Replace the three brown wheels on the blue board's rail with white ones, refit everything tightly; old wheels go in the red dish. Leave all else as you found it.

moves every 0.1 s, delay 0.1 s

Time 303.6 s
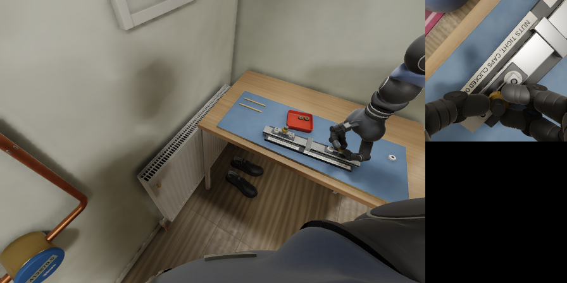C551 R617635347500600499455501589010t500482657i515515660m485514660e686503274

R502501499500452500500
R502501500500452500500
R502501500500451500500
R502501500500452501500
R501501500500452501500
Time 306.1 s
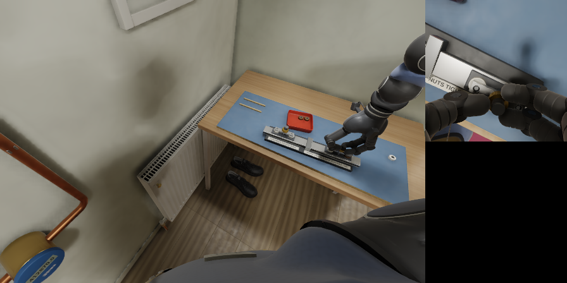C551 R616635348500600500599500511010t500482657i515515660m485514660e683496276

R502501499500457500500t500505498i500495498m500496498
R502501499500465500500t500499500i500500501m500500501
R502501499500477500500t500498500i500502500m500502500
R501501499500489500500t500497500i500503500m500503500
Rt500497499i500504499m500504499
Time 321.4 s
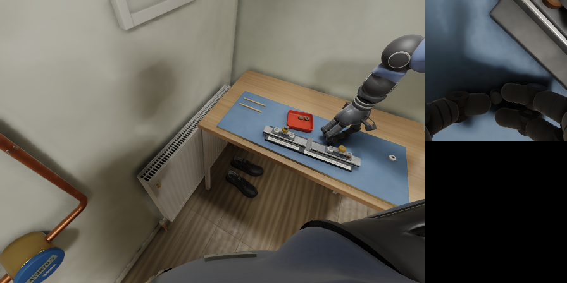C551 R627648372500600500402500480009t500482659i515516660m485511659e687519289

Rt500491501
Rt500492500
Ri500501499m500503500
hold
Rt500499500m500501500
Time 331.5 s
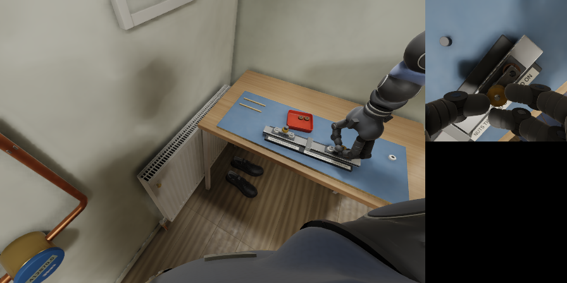C551 R615633347500600500516500401006t500482659i515519661m485502657e683497275

hold
Rt500510495i500490496m500498500
hold
hold
R501499498
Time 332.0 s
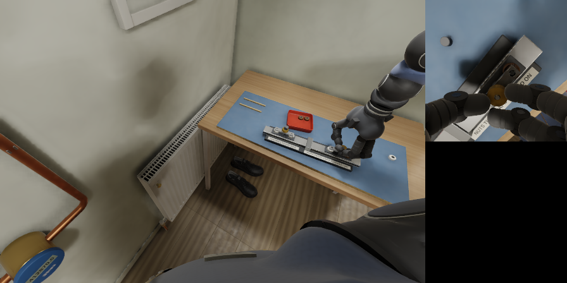C551 R615633347499600500516500401005t500482659i515519661m485500657e683497275

R501498498
hold
hold
hold
R502500497500489500500
R502500496500477500500
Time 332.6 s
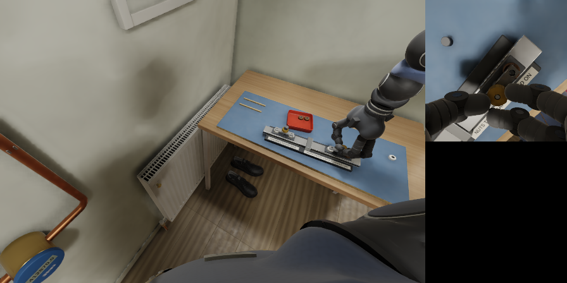C551 R615632347499600500522500402005t500482659i515519661m485500657e683497274

R502501495500465500500
R503502495500457500500
R504502495500453500500
R504502496500451500500
R505502496500451500500
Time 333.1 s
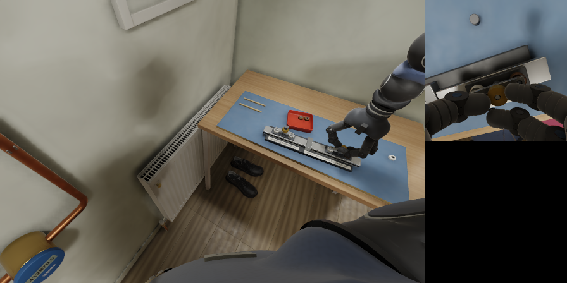C551 R615633346499600500578501437005t500482659i515519661m485500657e683495274

R505503497501451500500
R506503498501452499500
R506503498500452499500
R506503499500453500500
R506503500500454500500
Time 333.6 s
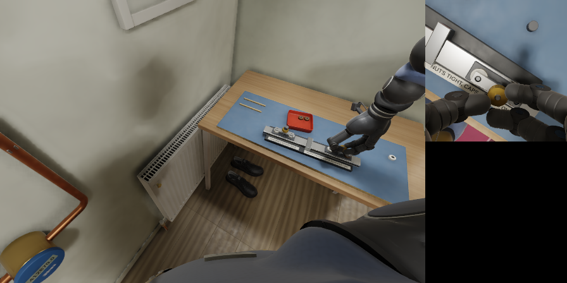C551 R617633346499600500595501530005t500482659i515519661m485500657e682493273

R505503500500461500500
R504502501500471500500
R503501500500484500500
R503499500
R503498499
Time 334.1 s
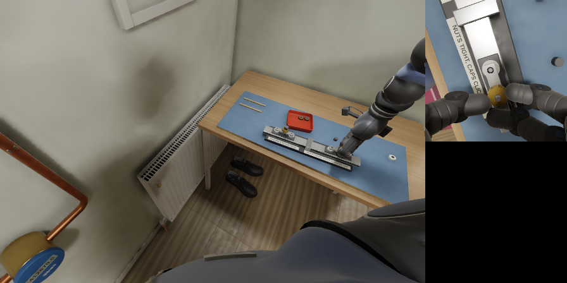C551 R618634346499600500573501568005t500482659i515519662m485500657e682492273

R503498499
hold
hold
R502502500t500505497i500495498
R502505500t500501500i500500501
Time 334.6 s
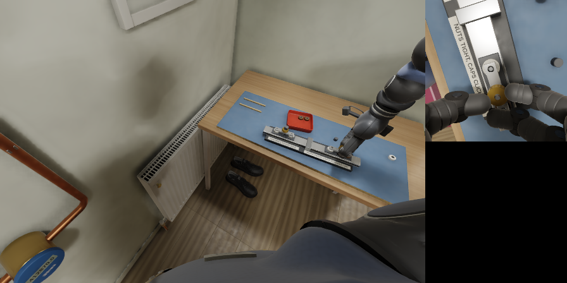C551 R618633346499600500573501569005t500482659i515519661m485500657e682492273

Rt500498500i500502500m500502500
Rt500497500i500503500m500503500
Rt500496500i500504499m500505500
Rt500493500i500507499m500513501
Rt500491499m500520502
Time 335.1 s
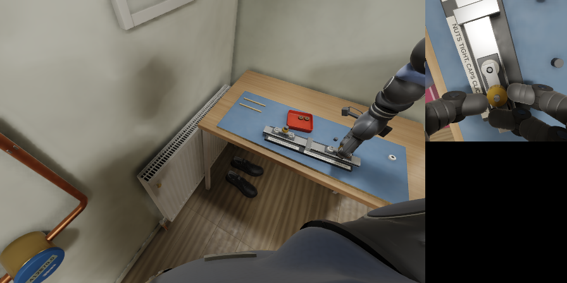C551 R618634346499600500573501568012t500478659i515523662m485504657e682492273

R501501499500501500500t500496499i500502499m500517503
R501501498500511500500t500500499i500498499m500511502
R500501498500524500500t500502500
R499501498500535500500
R499501498500543500500m500501501e502509512
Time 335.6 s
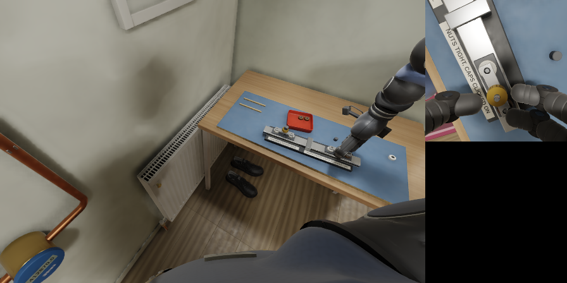C551 R618634346499600500587501549028t500474658i515525660m485523659e682493274

R499502498500547500500
R498501499500547500500
R498501499500547500500
R499501500500548500500
R499501501500547501500
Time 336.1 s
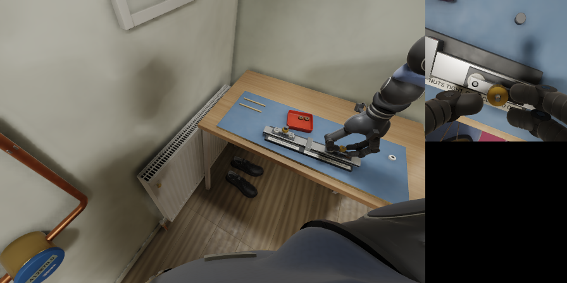C551 R616634346500600500591500458028t500474659i515525660m485524660e683495274

R499501501500547501500
R499501501500548500500
R500501502500548500500
R500501502500548500500
R501501502500548500500
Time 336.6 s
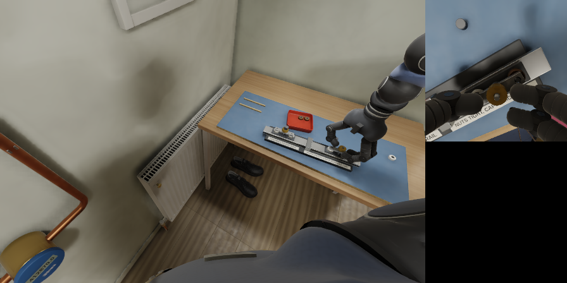C551 R615634347499600500533500406028t500474659i515525660m485524660e684498275

R502501502500548500500
R502501502500549500500e502512513
R502501502500550501500
R503501502500550501500
R504501502500550500500
